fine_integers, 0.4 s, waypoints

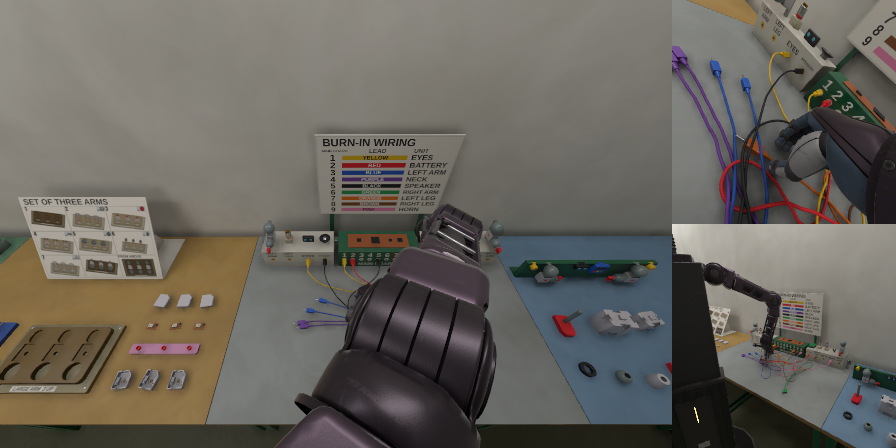R 201 -437 20, 6 9 -99, 83 -56 0, 19, tips 13 23 105, 20 55 106, 6 55 106, -8 34 56, -18 33 50. Base. Head -60 46. Camera 90 -74 795, 35 -60 -72, -87 -50 0
20126,-43716,1978,-27230,-14514,-1441,1923,1276,2324,10477,1958,5495,10572,563,5518,10554,-848,3390,5589,-1819,3311,5004,0,0,0,-10457,8042

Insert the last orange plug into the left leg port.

20128,-43759,1130,-27228,-14515,-1440,1829,1276,2429,10477,1957,5478,10589,565,5513,10556,-850,3391,5589,-1800,3312,5016,-16,-12,-1,-10438,8047
